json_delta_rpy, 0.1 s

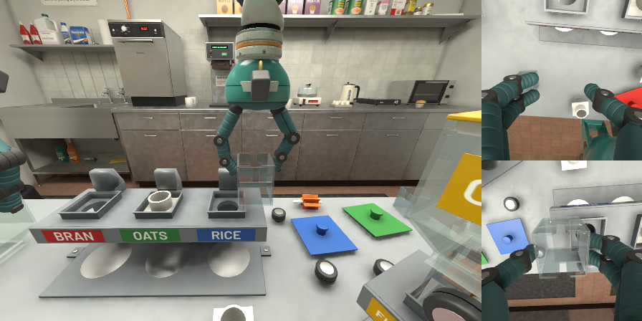R 461 -24 227, -1 0 -100, 0 100 0, 53, tips 0 -35 145, 12 35 147, -12 35 147. L 351 283 234, 1 1 -100, 3 -100 -1, 53, tips 0 36 146, 12 -35 146, -12 -35 147. Base. Head 0 23. Camera 201 0 341, 92 0 -39, 0 -100 0

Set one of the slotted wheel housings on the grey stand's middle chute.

{"right": {"position": {"x": -1.2, "y": 26.1, "z": 2.9}, "grip": 0.30}}
